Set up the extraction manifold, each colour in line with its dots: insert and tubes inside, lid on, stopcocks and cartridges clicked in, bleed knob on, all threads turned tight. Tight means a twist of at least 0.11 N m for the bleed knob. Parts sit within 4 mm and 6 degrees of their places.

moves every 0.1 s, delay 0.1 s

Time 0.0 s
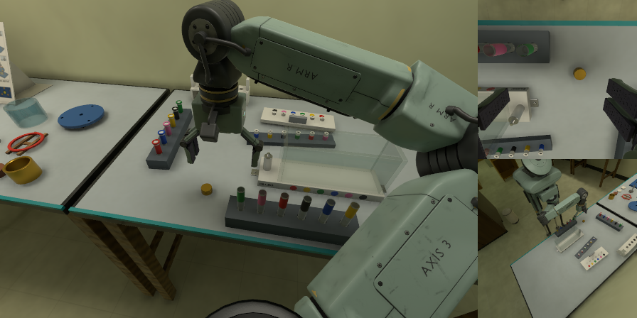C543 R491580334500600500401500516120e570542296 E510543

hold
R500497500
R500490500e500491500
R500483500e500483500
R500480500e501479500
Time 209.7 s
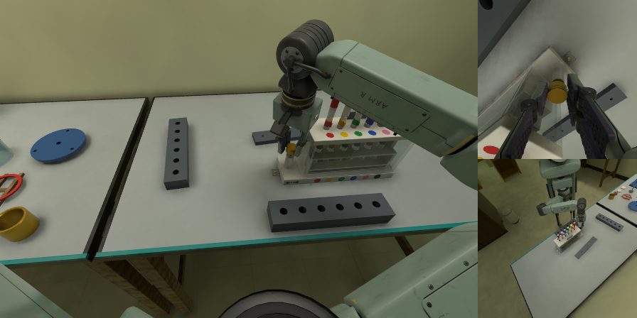C545 R532592351510598514420500560027e588552280 E526546

R500507501
R500506500
R500506500
hold
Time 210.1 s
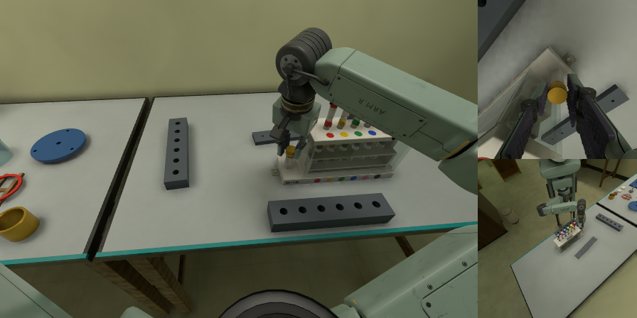C545 R532595351510598515420499560027e588553280 E526546

hold
R498500500499522500508
R497500501499545500500
R497500502500558500500
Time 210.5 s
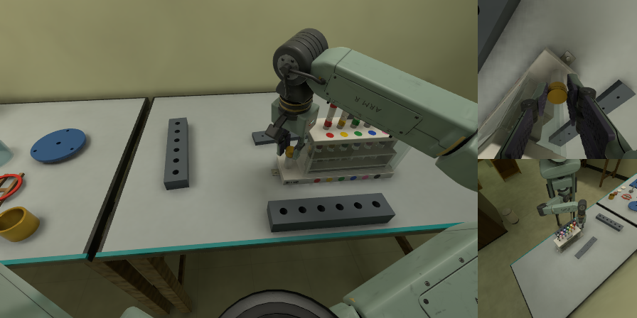C545 R532595352513598512433500574026e587552281 E526546

R498500503500559500500
R499500503500559500500
R499500503500553500500
R500500502500535500500
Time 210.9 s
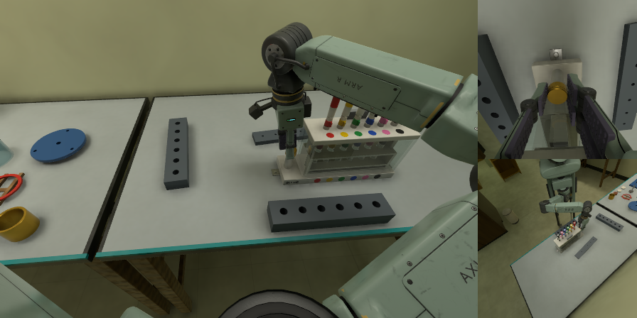C545 R531595353517598498508500600027e581543286 E526546

R500500500500514500510
R499500498500484500505
R499500496500459500500
R500500496500444500500
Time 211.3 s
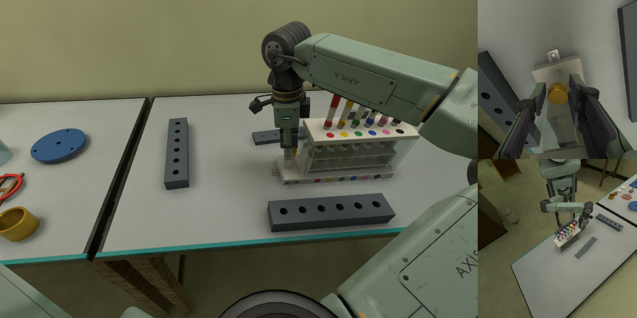C545 R531595353517598498512500599032e580541287 E526546

R502500496500441500500
R502500496500442500500
R502500497500447500493
R502500498500465500500
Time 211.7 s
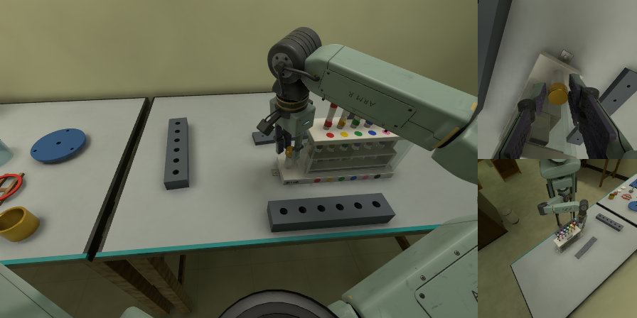C545 R532595351513598511435500576031e586549282 E526546

R501500500500488500500
R500501501499517500500
R498501502499542500500
R498501504500556500500
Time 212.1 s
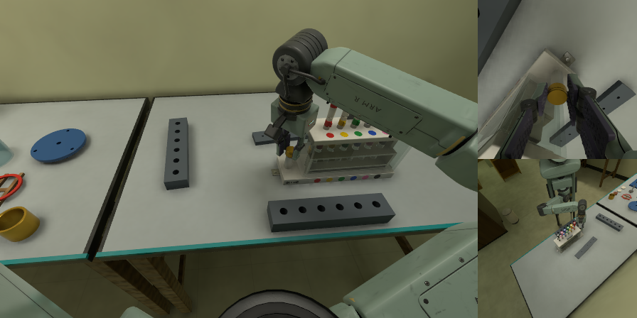C545 R531595351513599512432500574027e587552281 E526546

R499500504500561500500
R500500504500560500500
R501500503500553499500
R501500502500535499500
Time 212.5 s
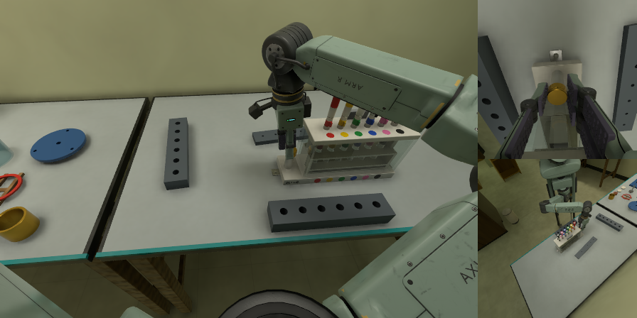C545 R531595353517599498508500600027e581543286 E526546

R501500500500514499505
R501500497500483500500
R500500495500458500500
R500500495500444500500
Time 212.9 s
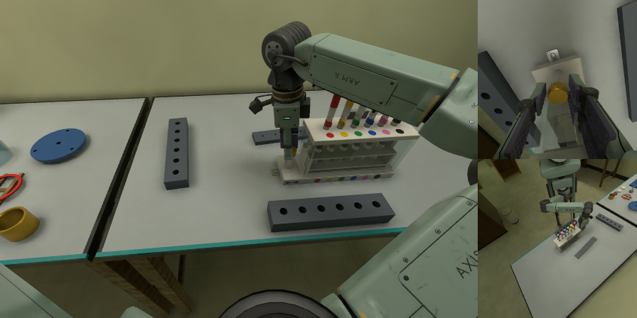C545 R531595353517599498512500599032e580541287 E526546

R501500496500441500500
R502500497500443500500
R502500497500448500493
R501500498500465500500
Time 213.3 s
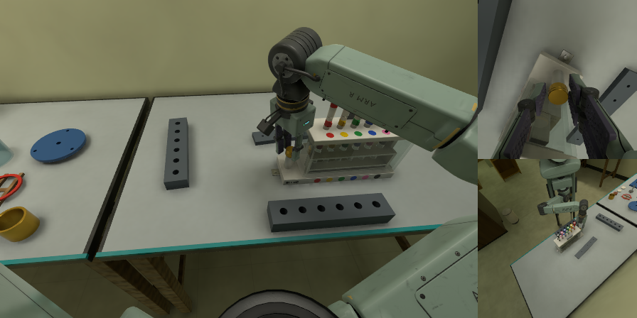C545 R532595351513598511435500576032e586549282 E526546

R501501500500488500500
R499501502499518500500
R498500503499542500500
R498499503500556499500
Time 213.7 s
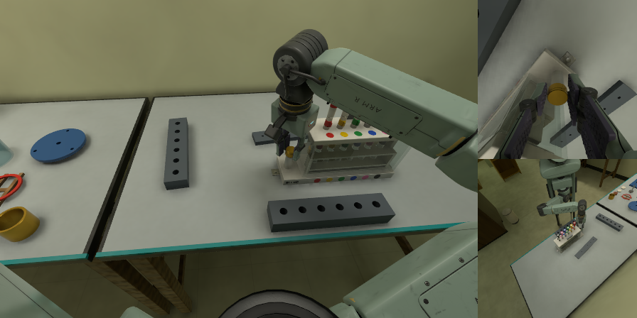C545 R531596351512599511433500574028e587552281 E526546

R499499504500560499500
R500499504500559500497
R500499503500553500497
R501499502501536499500
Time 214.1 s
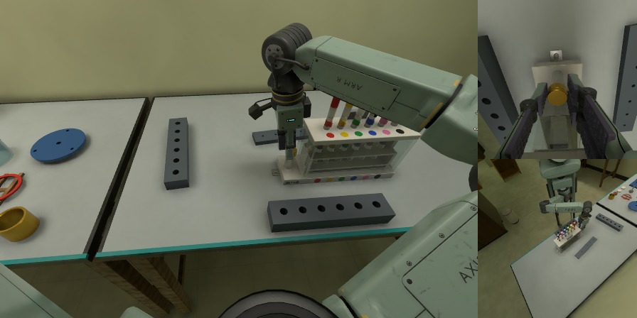C545 R531596353517599498509501600027e581543286 E526546

R501499500501513499504
R500499497500482500500
R500500496500458500500
R500501496500444500500
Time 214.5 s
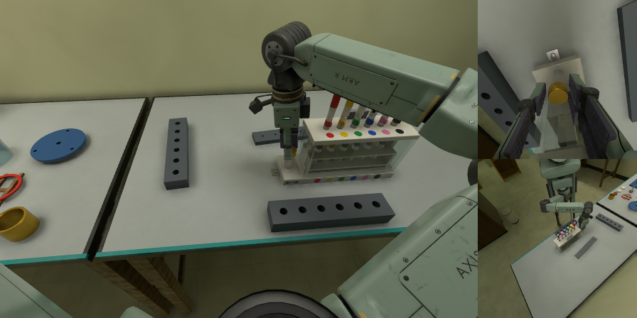C545 R531595353517599498512500599032e580541287 E526546

R501500495500440500500
R502500496500441500500
R502500497500447500493
R502500498500465500500
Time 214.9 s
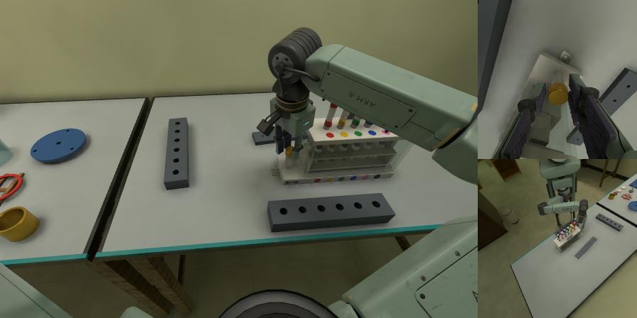C545 R532595351513598511436500577032e586549282 E526546

R501500499500487500500
R499500501499518500500
R498500502499542500500
R498500503500555499500
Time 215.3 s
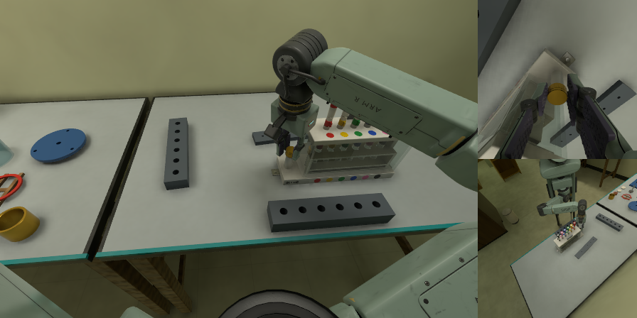C545 R531595351513599511434500575027e587552281 E526546

R499500504500559499500
R500500504500558500500
R501500503500553500500
R501500501500535500500
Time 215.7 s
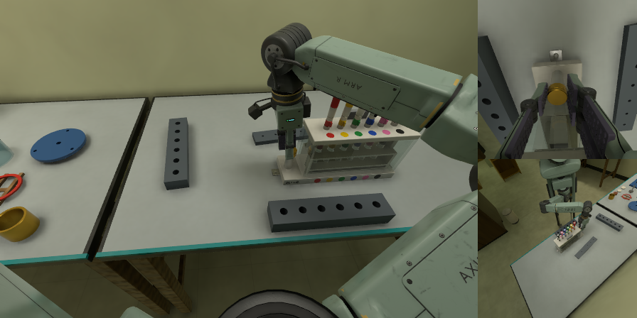C545 R531596353517599498508500600027e581543286 E526546

R501500500500514500505
R500500497500484500500
R500500495500459500500
R500500495500445500500
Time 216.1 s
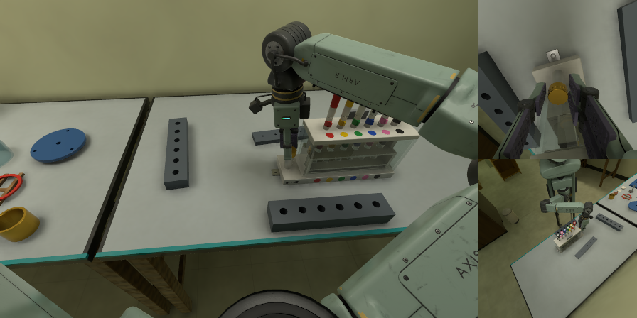C545 R531595353517599497513500599032e580541287 E526546

R501501496500441500500
R502500496500442500500
R502500497500449500493
R502500498500465500500
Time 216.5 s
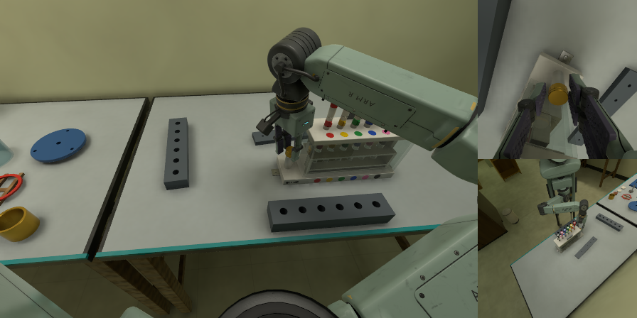C545 R532595351513599511437500578032e586549282 E526546

R501500500500484500500
R501500500
R500500500500499499500
hold
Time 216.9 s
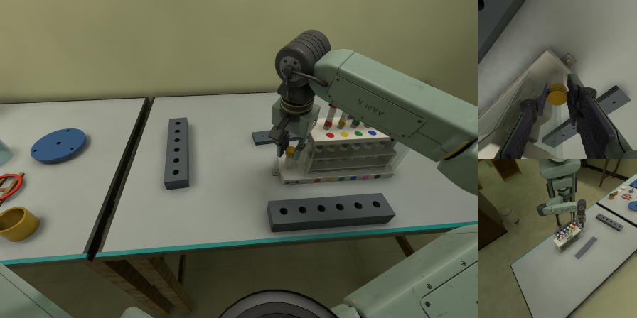C545 R532596351510599514421500561027e588553280 E526546

hold
hold
hold
R500500501500522500500
R498500503500544500500
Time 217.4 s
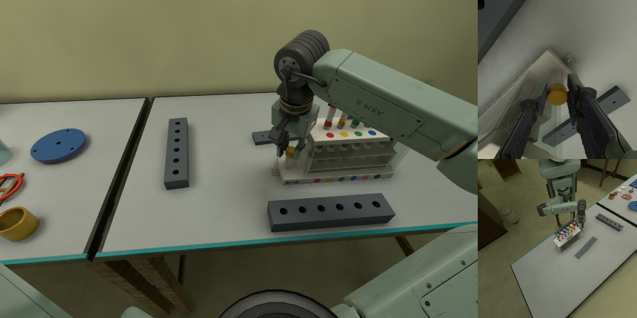C545 R532596351511598514422500563027e588553280 E526546

R499500504500557500500
R500500504500558500500
R501500503500544500500
R501500501500528499500e494495507
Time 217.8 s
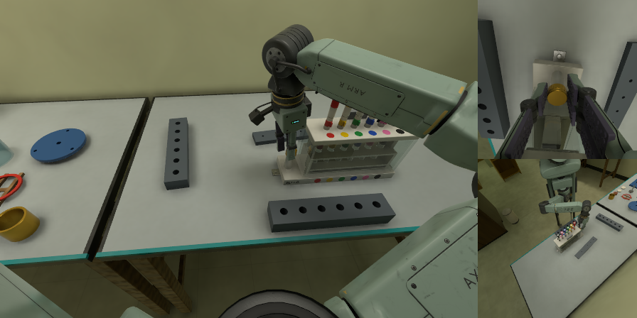C545 R531596353517599502487500599027e583545285 E526546

R501500500500520499500
R502500500500518500500
R502500500500518500500
R501500500500517500500
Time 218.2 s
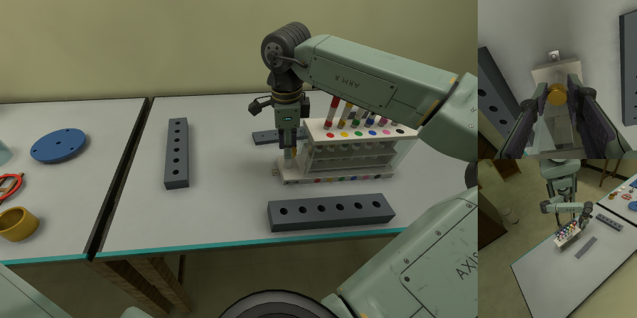C545 R531596353517599497516500599027e580543287 E526546

R501500499499512499500
hold
R501500498500502500500
R501500498500502500500
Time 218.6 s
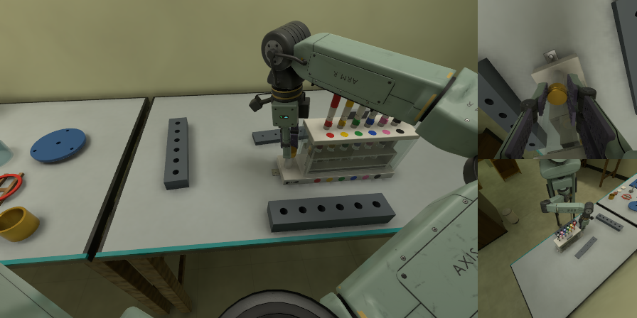C545 R531596354517598495530500595027e579542288 E526546

hold
R500500498499497500505
R500500497499478500500
R500500495499460500500
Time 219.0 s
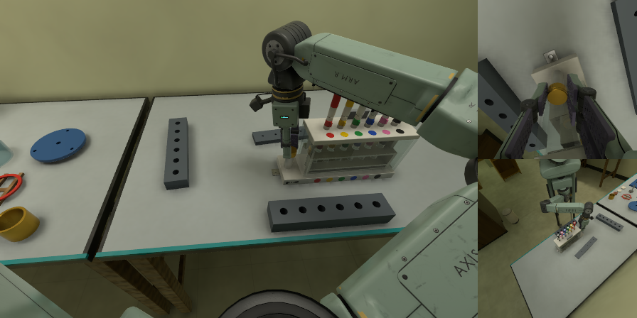C545 R531595353516599496527500596028e580542288 E526546

R500500497500461499500
R500500498500471499500
R500500499500478500500
R501501498500479500500
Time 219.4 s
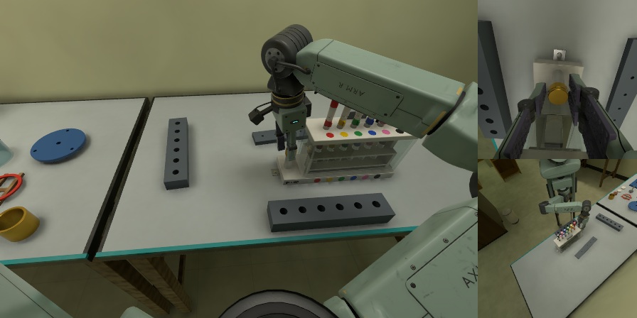C545 R531595352517598504478500598032e583546286 E526546

R501501498500480500500
R500500499500478500500
R501500498499467500500
R502500497499458500493
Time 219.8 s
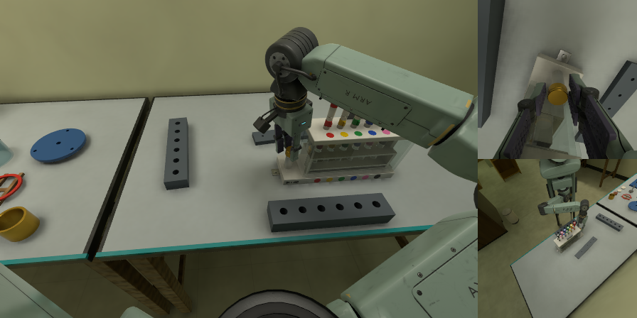C545 R531596352515598509448500585032e585549283 E526546

R502500498500468500500
R500500500500488500500
R499500501500517500500
R498500502500542500500
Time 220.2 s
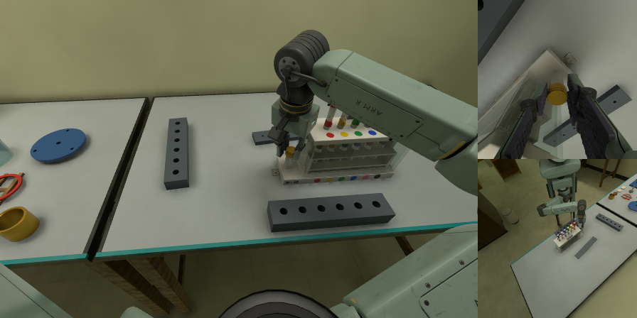C545 R532596351511598514423500563027e588554280 E526546

R498500503500556500497
R499500504500560500500
R500500504500559500500
R500500503500552500500
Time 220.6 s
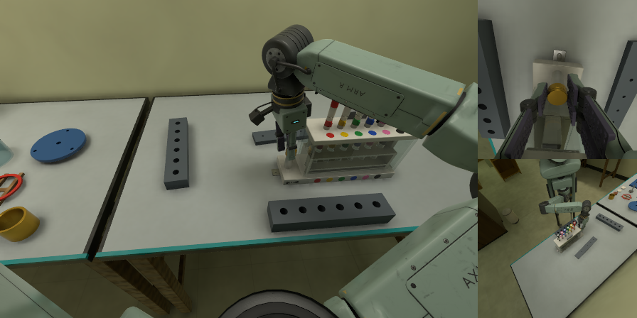C545 R531596353517599502490500599027e583546285 E526546

R501500501500534500500
R501500500500514500500
R500500499500504500500
hold
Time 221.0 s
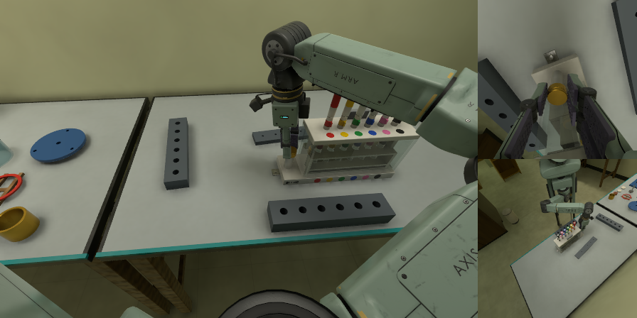C545 R531596354516599495530500595027e579542288 E526546

R500500498500501500500
R500500498500500499505
R500500498500493499500
R500500497499485500500
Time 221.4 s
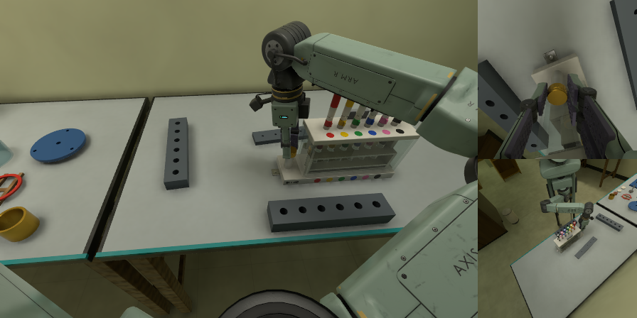C545 R531596354517598495531500595029e579541288 E526546

R500500498500482500500
R500500499500481500500
R500500499500481500500
R500500499500478500500
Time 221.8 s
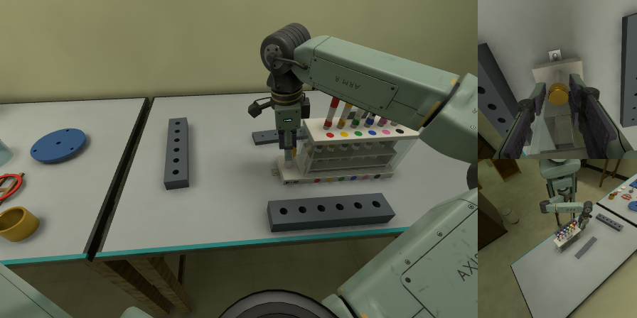C545 R531596353517598499506500600032e581543287 E526546

R501500497500465500500
R501500496500450500500
R502500496500444500500
R502500497500447500492
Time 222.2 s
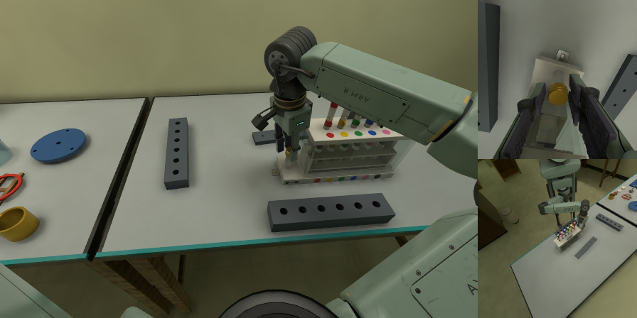C545 R531596352515598509452500588032e584548284 E526546

R502500498500465500500
R501500500499487500500
R499500501499517500500
R498500502500542500500
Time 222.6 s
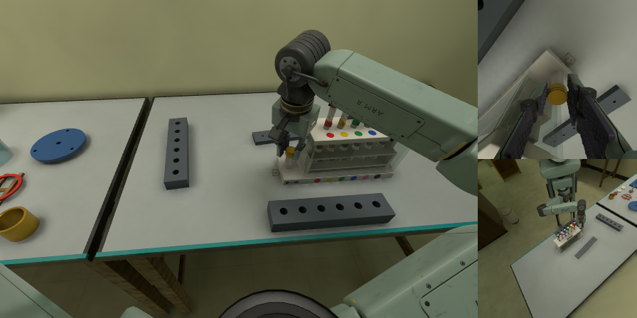C545 R532596351511599513427500568027e587553281 E526546

R498500503500556499500
R498500504500561499500
R500500504500559500500
R500500503500554500500
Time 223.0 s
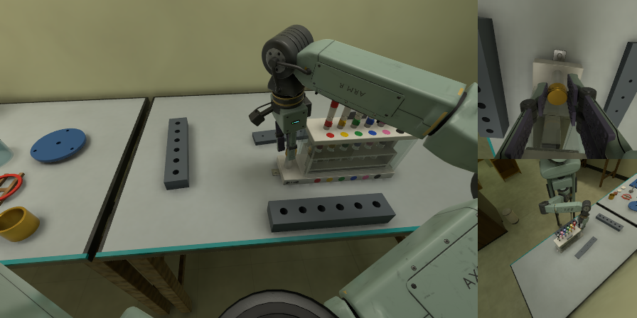C545 R531596353517598502489500599027e583546285 E526546

R501500501500536500500
R501500499500513500505
R500500497500483500500
R500500496500461500500
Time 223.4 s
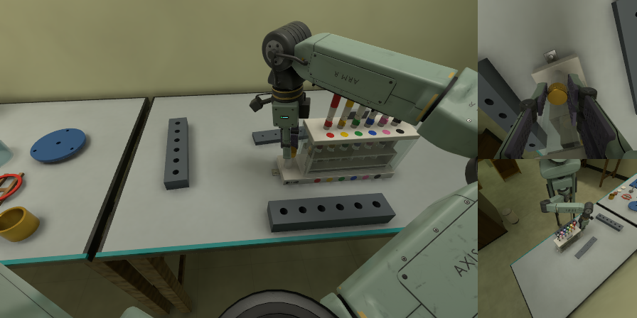C545 R531596353516599495527500596030e579541288 E526546

R500500497500461499500
R500500498500470499500
R500500498500477500500
R501500499500480500500
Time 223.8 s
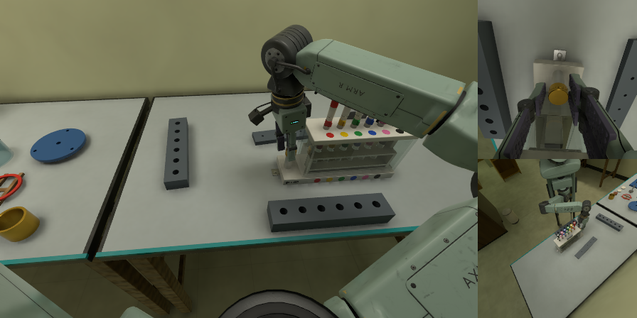C545 R531596352517598504477500597032e583545285 E526546

R501500499500481500500
R500500499500478500500
R501501498499466500500
R502501497499458500492
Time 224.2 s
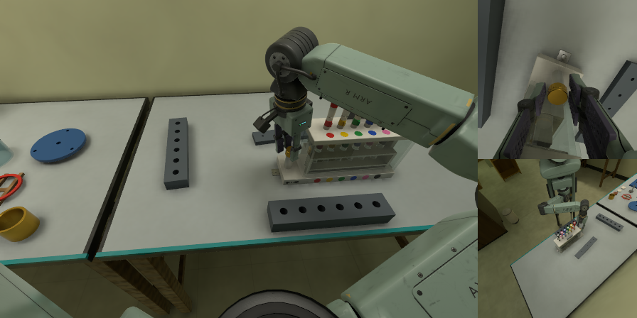C545 R531596352515598509448500585032e585548283 E526546

R502500498500468500500
R501500499500487500500
R499500501500517500500
R498500502500542500500
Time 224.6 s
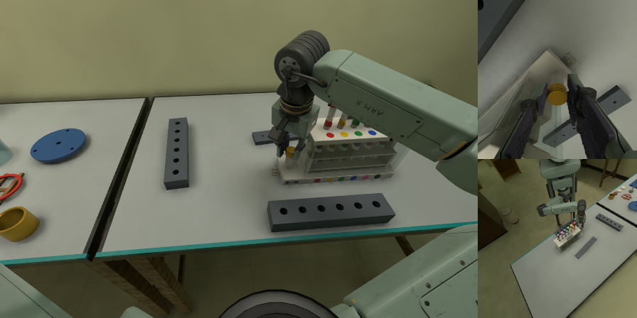C545 R532596351511598513423500563027e588554280 E526546

R498500503500556500500e486480515
R499500504500560500500
R500500504500559500500
R500499503500554500500
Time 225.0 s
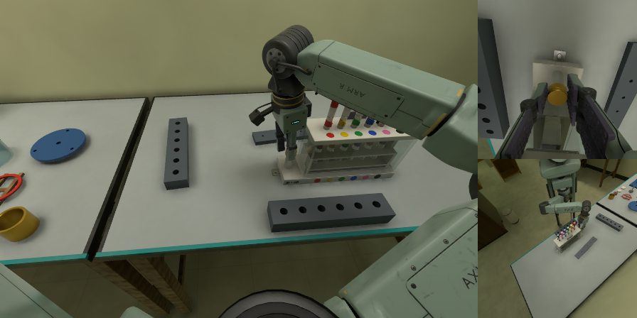C545 R531596353517599502489500599027e583546285 E526546

R501499501500535500500
R501499499500512500505
R500500497500483499500
R499500496500462499500
